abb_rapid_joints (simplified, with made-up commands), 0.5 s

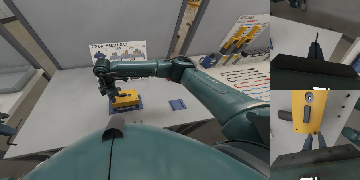R joints 77 5 -86 89 -103 92 149, 409 60 979, 0 1 -100, -91 -41 0, 20. L joints 91 103 -90 129 -89 91 -154, 277 422 1048, 0 0 -100, -1 100 0, 4. Torso joints 477. Base. Head -10 50. Camera 105 -13 1400, 63 -11 -77, -17 -99 0
T_ROB_R: MoveAbsJ [76.7,5.1,-86.5,88.8,-103.4,91.6,148.9], v10, fine, tool0;
T_ROB_R: g_MoveTo 19.7;
T_ROB_L: MoveAbsJ [90.5,103.3,-89.6,129.0,-89.2,90.9,-154.0], v10, fine, tool0;
T_ROB_L: g_MoveTo 3.7;
Set_torso [476.8];
Set_base [0.0,0.0,0.0];
Set_head [-9.9,50.0];

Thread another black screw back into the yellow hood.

T_ROB_R: MoveAbsJ [80.2,8.7,-89.6,97.1,-99.7,89.7,87.3], v80, fine, tool0;
T_ROB_R: g_MoveTo 22.6;
T_ROB_L: g_MoveTo 0.2;
Set_base [0.1,0.1,0.0];
Set_head [-10.0,50.0];
